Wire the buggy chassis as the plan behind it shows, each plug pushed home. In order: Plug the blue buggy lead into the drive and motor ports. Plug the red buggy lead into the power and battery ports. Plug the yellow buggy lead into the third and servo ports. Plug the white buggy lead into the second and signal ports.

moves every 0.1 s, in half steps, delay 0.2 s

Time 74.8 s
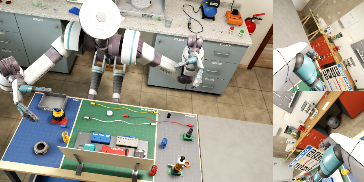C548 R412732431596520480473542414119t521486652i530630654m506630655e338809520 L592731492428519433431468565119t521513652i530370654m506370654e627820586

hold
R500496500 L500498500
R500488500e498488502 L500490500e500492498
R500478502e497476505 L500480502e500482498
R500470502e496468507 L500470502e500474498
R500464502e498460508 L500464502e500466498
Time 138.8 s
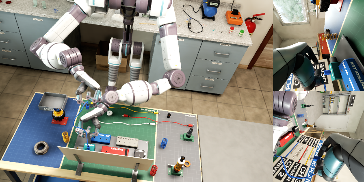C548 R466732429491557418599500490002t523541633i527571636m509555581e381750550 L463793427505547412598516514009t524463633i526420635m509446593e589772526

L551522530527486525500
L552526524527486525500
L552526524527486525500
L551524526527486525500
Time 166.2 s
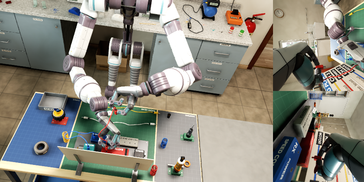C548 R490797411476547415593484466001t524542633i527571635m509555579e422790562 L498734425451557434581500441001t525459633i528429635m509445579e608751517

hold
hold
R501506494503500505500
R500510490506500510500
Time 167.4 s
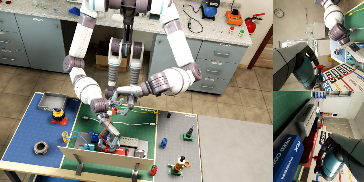C548 R490800409474548416593489465001t524542633i527571635m509555579e423789560 L498734425452557434581500441002t525459633i527429635m509445579e608751517

hold
Rt502510496i502489494
Rt503518492i503483490m500500501
Rt504524487i505477485
hold
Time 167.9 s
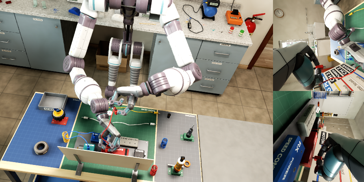C548 R490801409474548416593489465001t523542633i527571635m509555579e423789560 L498734425452557434581501441002t525459633i527429635m509445579e608751517

Rt505524487i502476484m500500499
hold
hold
hold
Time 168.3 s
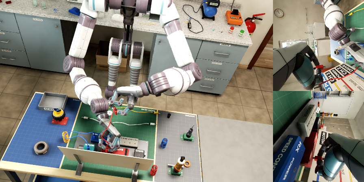C548 R490801410474548416593489465000t522543633i528571636m508555580e423789560 L498734425452557434581501441002t525459633i527429635m509445579e608751517

R498510500
R498516500
R498522500
R498526498
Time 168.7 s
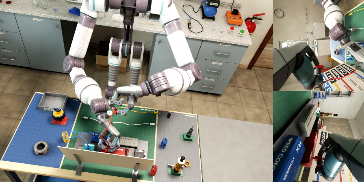C548 R490801410474548416593489465000t522543633i527571636m509555579e423789560 L498733425452557434581500441002t525459633i527429635m509445579e608751517

R498526498
R500526500
hold
hold
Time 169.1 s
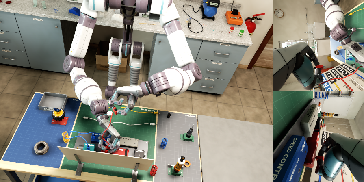C548 R490803409474548416593489465000t520544632i527571636m509555579e423789561 L498733425452557434581500441002t525459633i527429635m509445579e608751517

R500516500
hold
Rt507522488i505477485
R500510500t506518491i504481488m500501499
R500504498t505512495i503486493
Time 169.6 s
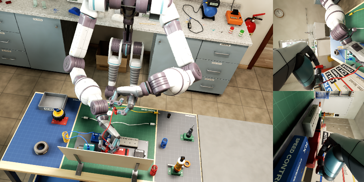C548 R490804409474548416593489465000t520544632i527571636m509555579e423789561 L498734425452557434581500441002t525459633i527429635m509445579e608751517

R500502498t502504499i501495498m500499500
Rt499500500i499500500m500499501
Rt499500500i499501500
Rt500500499
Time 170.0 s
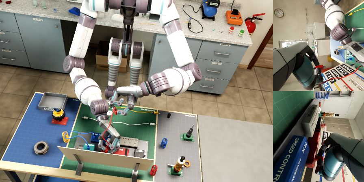C548 R490804409474548416593489465000t520543633i527571636m509555579e423789561 L498734425452557434581500441002t525459633i527429635m509445579e608751517

Rt501499500i500501500
Rt501497500i500503500
Rt502494501i499508499m500499504
Rt503494501m500500507
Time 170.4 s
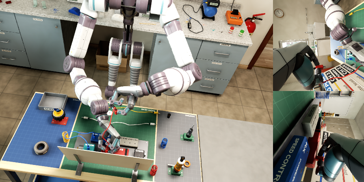C548 R490804409474548416593489465004t520541632i527574636m509555579e423789561 L498733425452557434581500441002t525459633i527429635m509445579e608751517

Rt503497500i500503499m500500507
R501500504t502501500m500500508
R507496522t501502500i500499500m500500506
R516486545m500500505
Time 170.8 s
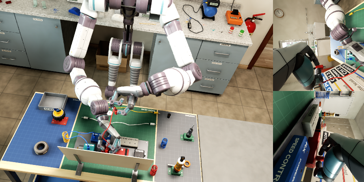C548 R490804409474548416593489465011t523536633i526580635m509555587e423789560 L498733425452557434581500441002t525459633i527429635m509445579e608751517

R524466565
R521446577t501498500i500502500 L500504502
R494442581500502500500 L493522505500502500500
R459452581502506500500t500498500 L482550506500506502500
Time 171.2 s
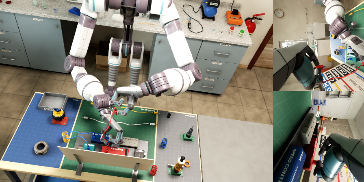C548 R493799419474548416593489465009t524537633i526579635m509554593e423792566 L498734425451557434581501441002t525459633i527429635m509445579e608751517

R426464571504506501500e446506557 L471578510501510504500
R412472564506506501500 L462594512501514506500
R404476560505508503500 L462604514501514506500
R404478562505508503500 L462606514499514506500
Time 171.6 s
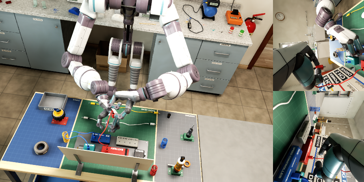C548 R484789435472549418592490462012t524535633i526581635m509555593e416795577 L493745427447556437577502437002t525459633i527429635m509445579e606756519

R404476562504508501500 L464604514499514506500
R404476562504508501500 L464602514501514506500
R402480562506506501500 L464604514501514504500
R402478562506506501500 L464602512501512504500
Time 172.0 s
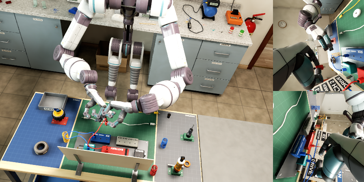C548 R462784450466552421590493457012t524535633i526581635m509555593e396791592 L484769430437553444569506428002t525459633i527429635m509445579e598769526

R402476562506508501500e427462567 L471594510499510504500
R404478562506508501500e433460571 L480586508499506504500
R404478562503508503500 L491574504500504502500
R404478562503508503500 L495566503
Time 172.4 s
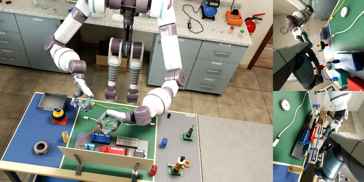C548 R444780462463554424588495453012t524535633i526581635m509554593e384784602 L478787433431551449563508423002t525459633i527429635m509445579e592774529

R404478562506508501500 L498556502
R404476560506508501500 L500546500
R404478560506506501500e435418579 L502528500
R409478559506506501500
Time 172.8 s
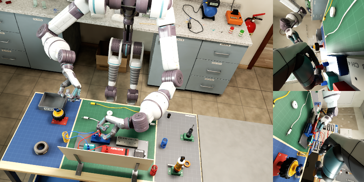C548 R424775475459556428586497449012t524535633i526581635m509554593e368772618 L477800433430550450562509422002t525459633i527429635m509445579e588778532

R422480552503506503500 L500500500
R440484540502506502500
R466494521502504500500
R488498506
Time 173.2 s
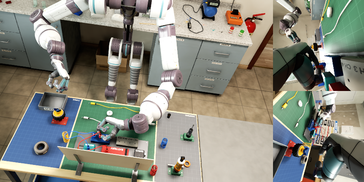C548 R406771487456557431584499445012t524535633i526581635m509554593e356755634 L477802433430550449562509422002t525459633i527429635m509445579e587779533

R498500498
hold
hold
hold
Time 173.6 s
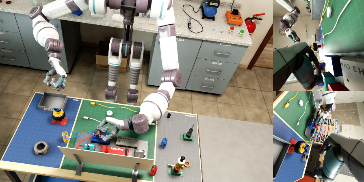C548 R403770489455558432583500444012t524535633i526581635m509555593e354750638 L477802433430551449562509422002t525459633i527429635m509445579e587779533

L500504502501500496500
L502508502504500493500
L502508502
L500508500501500496500
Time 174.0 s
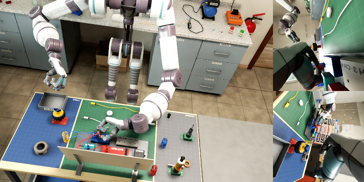C548 R403770489455558432583500444012t524535633i526581635m509555593e354751638 L477803434431553450563508422002t525459633i527429635m509445579e587779532

L500510500e505498497
L500508500e504498499
L500510500e502500500
L500508500
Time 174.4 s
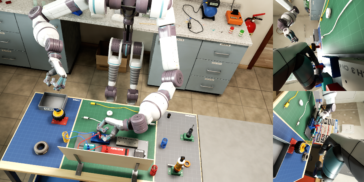C548 R403770489455558432583500444012t524535633i526581635m509554593e354751638 L477805434432554450563507423002t525459633i527429635m509445579e588778532

L500508500t501495498i500505497
Lt502494498i501506497
hold
Lt502493498i501507497
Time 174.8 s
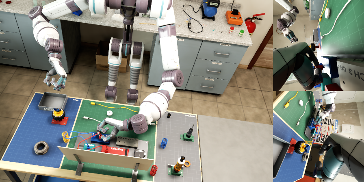C548 R403770489455558432583500444012t524535633i526581635m509555593e354751638 L477805434432554450563507422001t524458633i527429635m509445579e588778532

Lt503490497i502510495
Lt503482492i503517490m500500502
Lt504476487i505523485m500500501
hold
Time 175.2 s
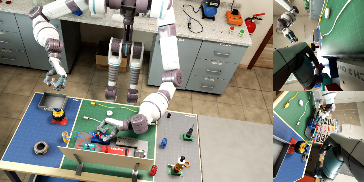C548 R403770489455558432583500444012t524535633i526581635m509555593e354751638 L477805434432554450563507422000t525457633i529429635m509445579e588778532

Li503524484m500500499
hold
Lt505476487
hold
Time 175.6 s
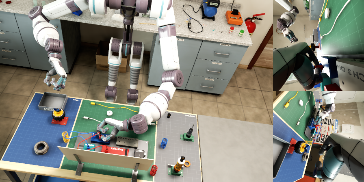C548 R403770489455558432583500444012t524535633i526581635m509555593e354751638 L477806434432554450563507422000t524457633i527428636m509445579e588778532

L500504500
L500508500
L500514500
L498520498
L500524498
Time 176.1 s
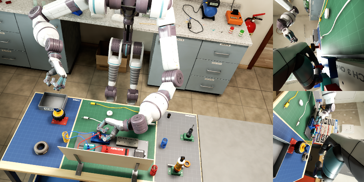C548 R403770489455558432583500444012t524535633i526581635m509554593e354751638 L477806434432554450563507422000t524457633i527428636m509445579e588778532

L500526498
L500526500
Lt505476486m500500499
L498524500
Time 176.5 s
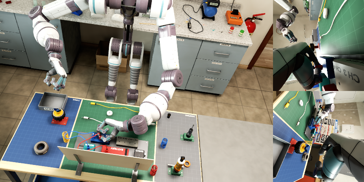C548 R403770489455558432583500444012t524535633i526581635m509554593e354751638 L477807434432554450563507422000t523457633i527428636m509445579e587779532

hold
hold
R505498495500498500500 L498510500
R509500496500496500500 L500502500t505482491i504519489
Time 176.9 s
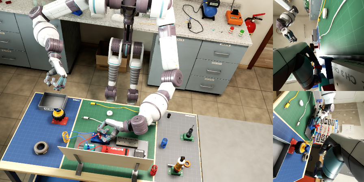C548 R403770489455558432583500444012t524535633i526581635m509555593e354751638 L478808434432554450563507423000t520456632i527428636m509445578e587779532

R513498495500496500500 L500500500t502494498i501507497
R513498497500496500500 L502500502t500501500i500500499
R510498500 L515492514i500499500
L535482528t500501500i500499500
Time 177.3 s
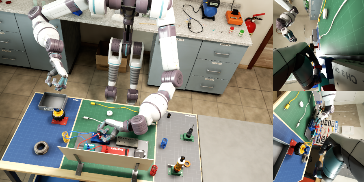C548 R405770488456558431584500446012t524535633i526581635m509555593e353750637 L478808434432554450563507423000t520457633i527428636m509445578e588779532

L552460543t500501499i500499500
L557442548502500502500t502501500i500498500m500501505
L549422548507494504500t502505500i499495499m500502508
L531408546515488506500t503507501i499492499m500501510e561488522
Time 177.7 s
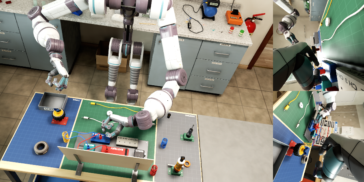C548 R406770489457558431585500447012t524535633i526581635m509555593e353750637 L485802440433554450563507423003t520459632i527427636m509445579e595780536

L508400539523482507500m500500508
L495398532527476508500t502502501i500497500m500499506
L487400530529474509500t501500500
L485400529531476509500
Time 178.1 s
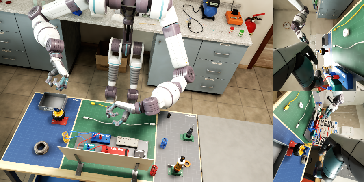C548 R406770489457558431585500447012t524535633i526581635m509554593e353750637 L491783449436558449571518432012t523465633i526419635m509446590e608778541

L487404530529476509500
L487410528529476509500
L487422530529474509500
L485434529529474509500
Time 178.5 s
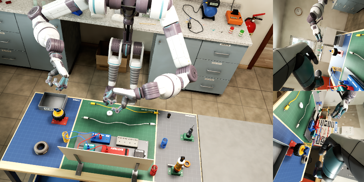C548 R406770489457558431585500447012t524535633i526581635m509554593e353750637 L488760456444567451581536454012t524465633i526419635m509446592e612774539

L487450532528474511500
L487464532528476511500
L486482534529476509500
L484494533529474509500
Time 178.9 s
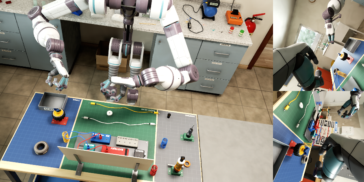C548 R406770489457558431585500447012t524535633i526581635m509555593e353750637 L486750462448573455585547476012t524465633i526419635m509446592e613773539

L484510535529474509500
L486524536529474509500
L486534536529474509500
L486542536529474509500
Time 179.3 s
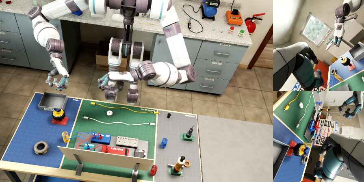C548 R406770489457558431585500447012t524535633i526581635m509554593e353750637 L483750470452579463584554506012t524465633i526419635m509446592e610779544

L483546537529474507500
L483548537529474507500
L484546535529474507500
L486546536527474506500
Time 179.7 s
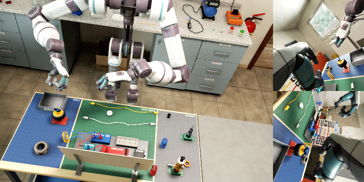C548 R406770489457558431585500447012t524535633i526581635m509555593e353750637 L480758477453583470578555530012t524465633i526419635m509446592e606787552

L486546536527474506500
L485548538529474507500
L486548536529474507500
L486548536527474506500e440542574
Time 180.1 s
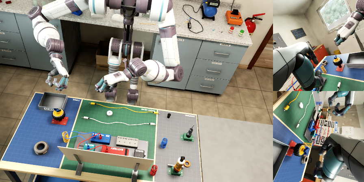C548 R406770489457558431585500447012t524535633i526581635m509555593e353750637 L477768485454586479567550555012t524465633i526419635m509446592e597797564

L486546536527474506500
L485548538529474507500
L486546536529474507500e473516553
L486548536527474506500e490510543
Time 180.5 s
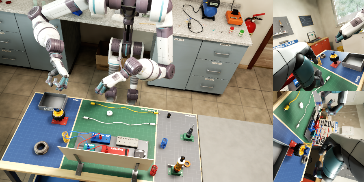C548 R406770489457558431585500447012t524535633i526581635m509555593e353750637 L473779494451587490550537578012t524465633i526419635m509446592e582807584

L488548534527474506500e501506533
L486554536529474507500e495508540
L486554536529474507500e500504535
L486564536527476506500e501504539
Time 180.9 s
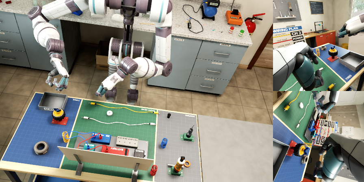C548 R406770489457558431585500447012t524535633i526581635m509554593e353750637 L470789502448585499532521592012t524465633i526419635m509446592e581809592

L489580528525476506500e517502533
L493592521523480505500e514504538
L497588512518486504500e505502540
L499574504510492502500e500502537
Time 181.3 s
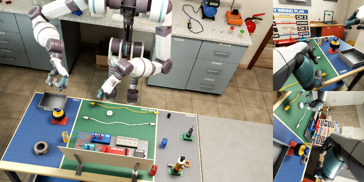C548 R406770489457558431585500447012t524535633i526581635m509554593e353750637 L468805508444583505515504599012t524465633i526419635m509446592e583809600

L500540500e500500518
L500516500e500502508
Le500500502
hold
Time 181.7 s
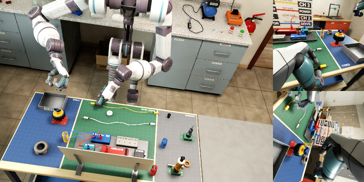C548 R406770489457558431585500447012t524535633i526581635m509555593e353750637 L468815509443582507512500599012t524465633i526419635m509446592e583810605

L498500500
L489508493
L479512485e486502480
L472514479500502500500e497498460
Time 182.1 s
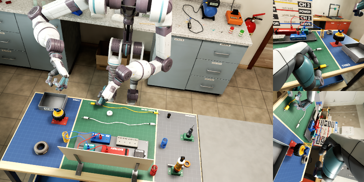C548 R406770489457558431585500447012t524535633i526581635m509554593e353750637 L467815509443582507512500599012t524465633i526419635m509446592e583809605

L472516479e510494449
L481518485e508494465
L489524493
L494522499
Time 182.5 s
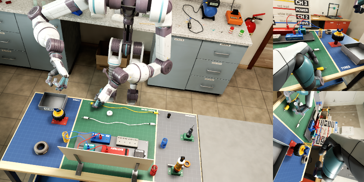C548 R406770489457558431585500447012t524535633i526581635m509554593e353750637 L462818505443582507513500599012t524465633i526419635m509446592e582809598

L496518501
L498510500
hold
L500504500t500499500i500502500
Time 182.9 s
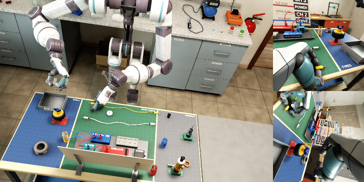C548 R406770489457558431585500447012t524535633i526581635m509554593e353750637 L460822505443582507513500599012t524465633i526419635m509446592e582809597

Lt499495500i500505500
Li500505500
Li500505500
Li501505500
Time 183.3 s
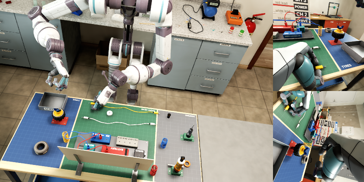C548 R406770489457558431585500447012t524535633i526581635m509555593e353750637 L461823505443582508513500599008t525462633i526422635m509446592e582809597

Li501505500
Lt500498501i501505500
Lt499497500i500505500
Lt500501500i500501500
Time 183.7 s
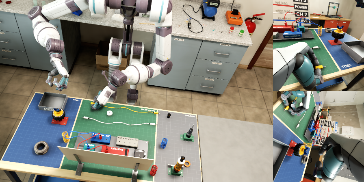C548 R406770489457558431585500447012t524535633i526581635m509554593e353750637 L460823505443582508513500599003t525460633i527428636m509446592e582809597

Lt499499499i500501498m500500499
Lt500497499i501503498m500501496
hold
Lm500500496
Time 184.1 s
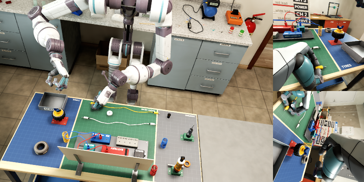C548 R406770489457558431585500447012t524535633i526581635m509555593e353750637 L460823505443582508513500599001t525460633i527430635m509446591e582809597

Lt499496499i500503499m500500496
Lm500500496
L500502498m500500496
L500494498m500500496
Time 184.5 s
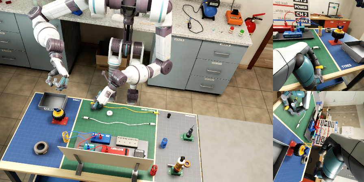C548 R406770489457558431585500447012t524535633i526581635m509555593e353750637 L460823505443582508513500599000t525459633i527431635m509446586e582809597

L500484498
L502462500498504498500m500499498
L504442501497508497500t501498500i501502499m500499501
L513418495494516492500m500500502
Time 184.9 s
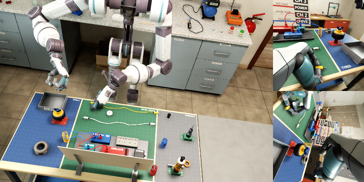C548 R406770489457558431585500447012t524535633i526581635m509554593e353750637 L461819505443582508514500599000t524459633i527430636m509446581e582809596

L525404489491524488500m500500503e535476408
L537400482485530484500i500502499
R500502498 L546408480486532482500
L551414475486534482500i500503499
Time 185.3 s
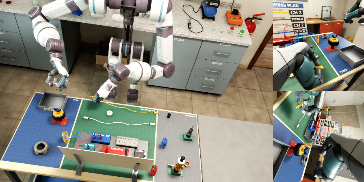C548 R406770489457558431585500447012t524535633i526581635m509555593e353750637 L464803503450586509526505597001t524459633i528430636m509445584e585807585

L556416472486534482500t500497499
L559420475484534482500t501496498i501504498m500500499
L562420479483532484500m500500498
L565420484485532484500
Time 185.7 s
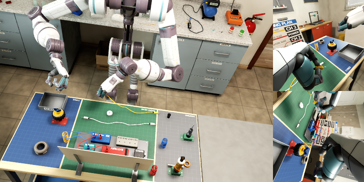C548 R406770489457558431585500447012t524535633i526581635m509555593e353750637 L477784497465593508551512585000t524459633i527431636m509445584e600794560

L567420485485534484500i500504498m500500498
L567420485483534484500
L567420487483532484500
L568418489483532484500
